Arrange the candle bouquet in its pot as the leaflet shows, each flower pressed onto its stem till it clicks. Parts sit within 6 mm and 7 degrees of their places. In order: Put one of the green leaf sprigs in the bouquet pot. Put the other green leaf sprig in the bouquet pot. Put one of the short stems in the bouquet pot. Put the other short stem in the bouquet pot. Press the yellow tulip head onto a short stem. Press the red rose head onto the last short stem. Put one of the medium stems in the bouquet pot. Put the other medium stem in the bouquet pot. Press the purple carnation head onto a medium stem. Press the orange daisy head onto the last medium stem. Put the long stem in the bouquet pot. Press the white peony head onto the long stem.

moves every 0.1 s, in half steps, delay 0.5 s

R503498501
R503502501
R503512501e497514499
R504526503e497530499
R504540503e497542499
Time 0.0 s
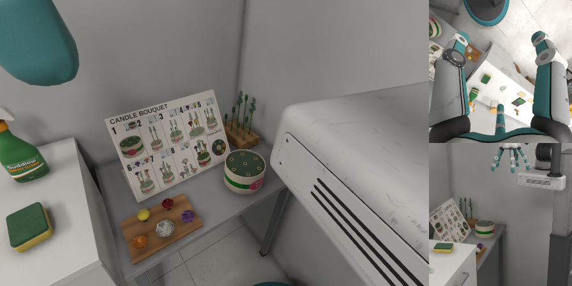C539 R468503258500600500406500466158t500410647i585472647m553573647r447573647l415472647e562408284

R501548502e495544498
R501552502e493544499
R503546501e495542498
R503540501e497542499
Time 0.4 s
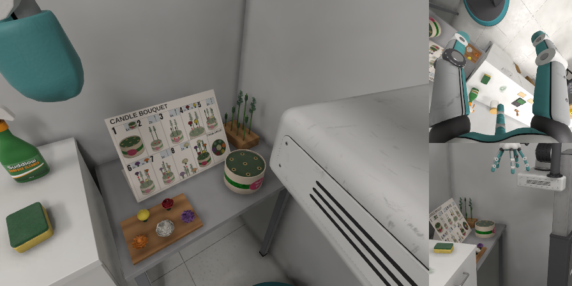C539 R468505258500600500406500466158t500410647i585472647m553573647r447573647l415472647e561409284

R503538501e497542499
R503538501e497542499
R503538501e497542499
R501540502e497542499
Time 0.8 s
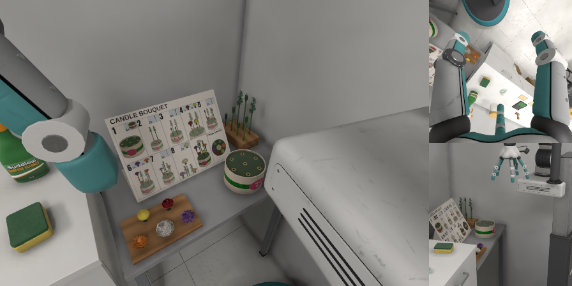C539 R468515258500600500406500466158t500410647i585472647m553573647r447573647l415472647e561418284

R501538502e497542499
R503540501e497542499
R503540501e497542499
R504536503e500542500
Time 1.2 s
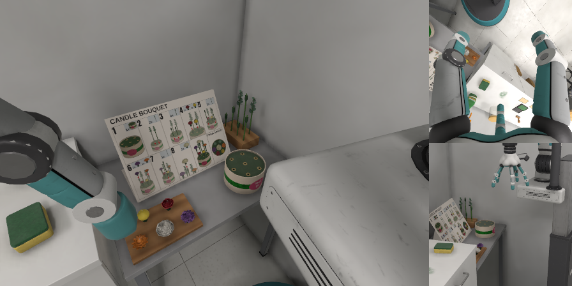C539 R468524258500600500406500466158t500410647i585472647m553573647r447573647l415472647e561426284

R502526504e503540501
R501512502e500526500
hold
hold
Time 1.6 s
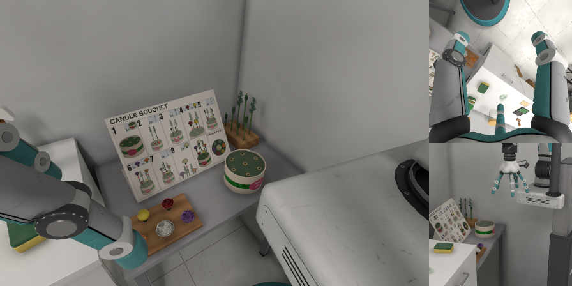C539 R468533258500600500406500466158t500410647i585472647m553573647r447573647l415472647e561435284

hold
hold
R506500512t500501500i499500500l501500500
R510498524t500504500i496501500m498497500r502497500l504501500
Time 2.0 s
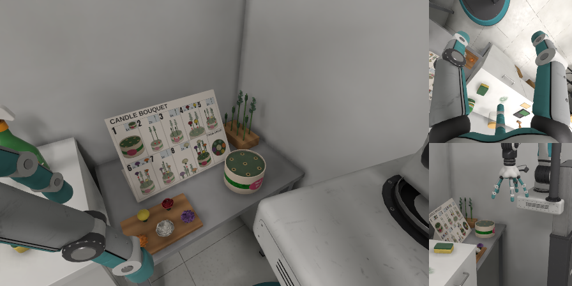C539 R468537258500600500406500466158t500410647i585472647m553573647r447573647l415472647e562443284

R515500542500502500500t500507500i493502500m496494500r504494500l507502500
R519504558500504500500t500509500i491503500m494492500r506492500l509503500
R524508576500504500500t500510500i490503500m494491500r506491500l510503500
R528510589500504500500t500509500i490503500m494491500r506491500l510503500
R531512599502506499500t500506500i490504500m494491500r506491500l510503500
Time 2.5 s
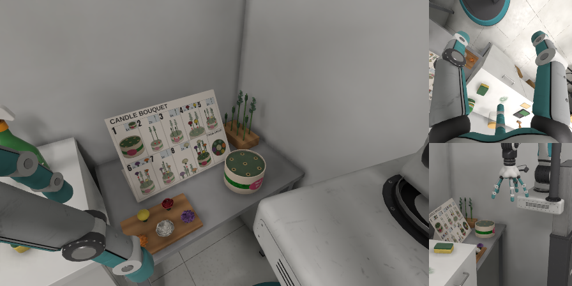C539 R468538258500600500406500466158t500410647i585472647m553573647r447573647l415472647e562443284

R534514604502508499500t500505500i490504500m493491500r507491500l510504500
R534514604503508501500t500505500i490504500m493491500r507491500l510504500
R534514604503508501500t500507500i490503500m493491500r507491500l510504500
R534514604504508498500t500508500i489503500m494491500r506491500l510503500
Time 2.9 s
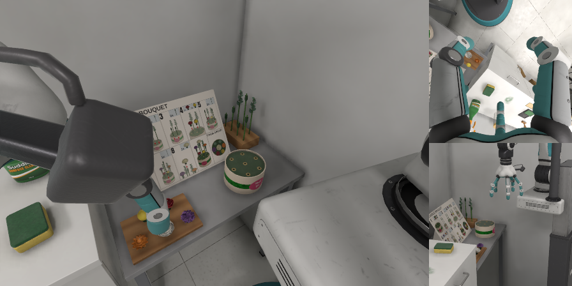C539 R472538270500600500405500468142t500421647i575475647m547564647r454564647l425475647e567442286

R532516605504508498500t500508500i489503500m493491500r507491500l511503500
R532516605504508498500t500509500i489503500m493491500r507491500l511503500
R534516604504508500500t500509500i489504500m493491500r507491500l511504500
R534516604504510500500t500509500i489504500m493490500r507491500l511504500
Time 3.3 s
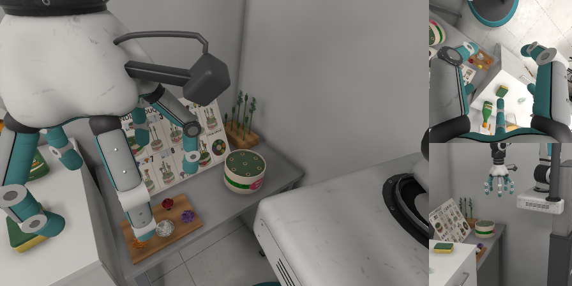C539 R478541291500600500404500473119t500429647i563480647m539553647r461553647l437480647e573442288

R535516606502510499500t500509500i489504500m493490500r507490500l511504500
R533516607502510499500t500510500i489504500m493490500r507490500l512504500
R532518605504510498500t500510500i489504500m493490500r507490500l512504500
R534518604504510500500t500511499i488504499m493490499r507490499l512504499
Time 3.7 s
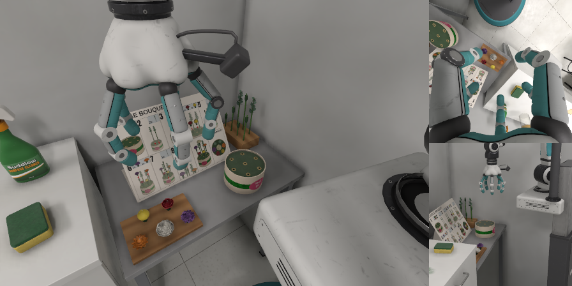C539 R485545314501600501402501479095t500439647i550483647m531543647r469543647l449483647e575442288

R532516605504510500500t500511499i494502499m496495499r504495499l506502499
R534516604504510498500t500511500i494502500m496495500r504495500l506502500
R531518603504510498500t500511500i495501500l504501500
R531518603504512500500t500511500i496501500r502497500
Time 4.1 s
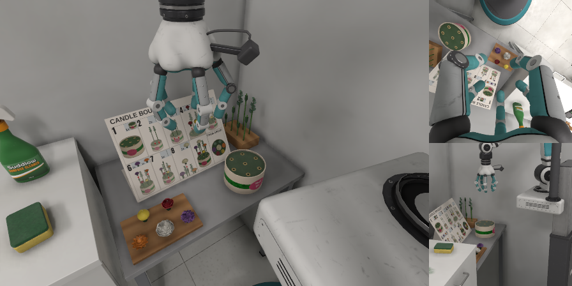C539 R492549336501600501401501486069t500451647i537488647m523531647r477531647l462488647e572442291

R532518605504512500500t500507497i489503495m493490495r507490495l511503495
R534518604504510500500t500501500i499500500m500499500r500499500l501500500
R534518604504510498500t500501501
R533518602504510498500t500506498i494502497m496495497r504495497l506502497
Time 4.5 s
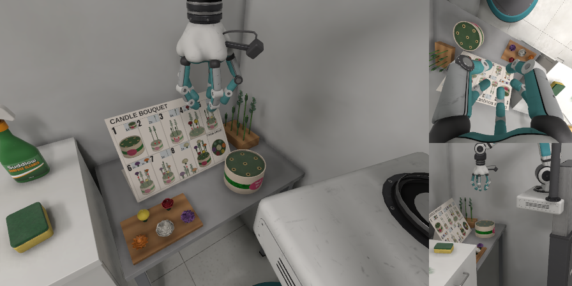C539 R498552358502600502400502493046t500464646i528491647m517523647r483523647l473491647e566443297

R533518602503510501500t500500501i502500501m501502501r499502501l498500501
R533518602503510501500t500501500i499500500m499500500r501499500l501501500
R533518602504510500500t500498501i505498502m503505502r497505502l495498502
R533520602504510500500i503499501r498503501l497499501
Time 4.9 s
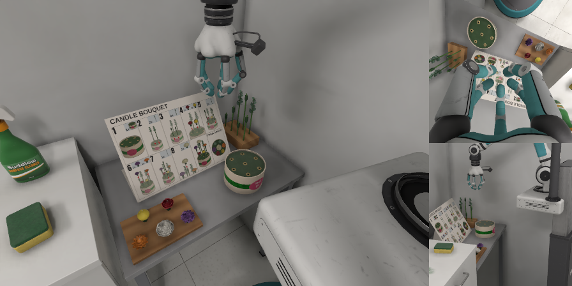C539 R505557380502600504400502501028t500474645i520493644m512516645r488516645l480493644e560445308

R533520602504508500500
R533520602503508501500
R532520601503508501500
R532522601502508499500
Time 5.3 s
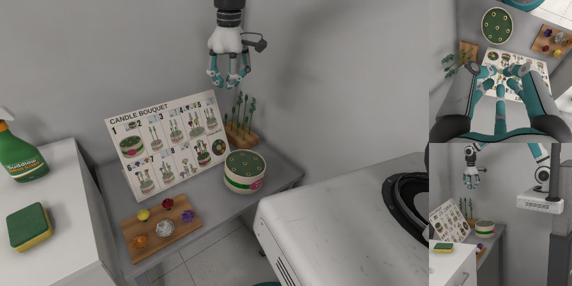C539 R512561402503600504400502509029t500475646i521493645m513517646r487517646l479493645e556451322

R532522601504508498500
R534524600504508500500
R533524598503506501500
R531526594503506501500
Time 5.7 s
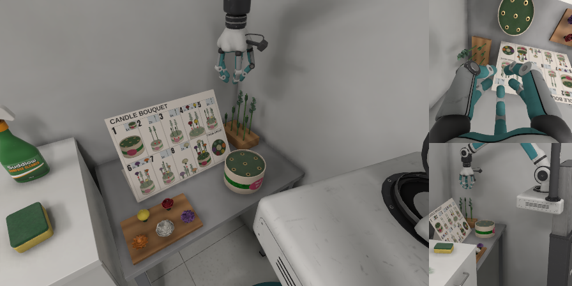C539 R518565424503600506401502515034t500475646i523492646m514520647r486520646l477492646e554459337

R530528588503506501500
R525528575503504501500
R521526557
R512522536503502501500
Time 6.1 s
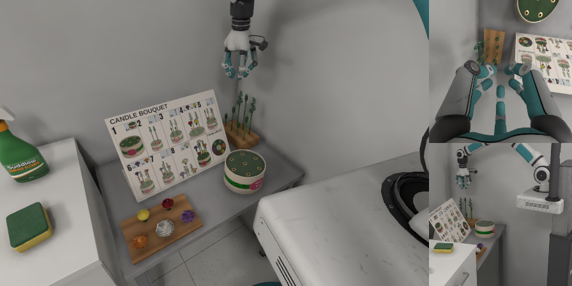C539 R525570446504600506402503521034t500475646i523492646m514520647r486520647l477492646e554472352

R508518520
R506508508
R503502501502500499500
hold
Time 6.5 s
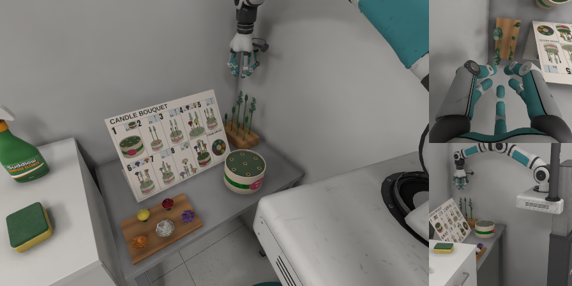C539 R531577465504600507403502525034t500475646i523492646m514520647r486520647l477492646e555491365

hold
hold
hold
R503496496
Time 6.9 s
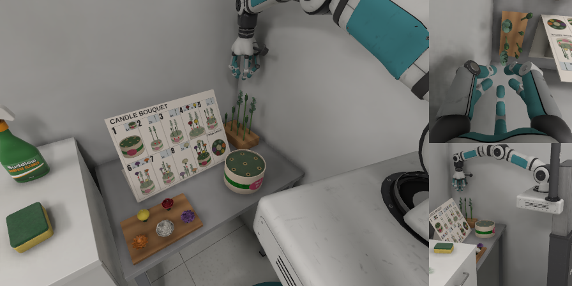C539 R533581471504600507403502526034t500475646i523492646m514520647r486520647l477492646e556500369

hold
R503496496
hold
hold
R504508498
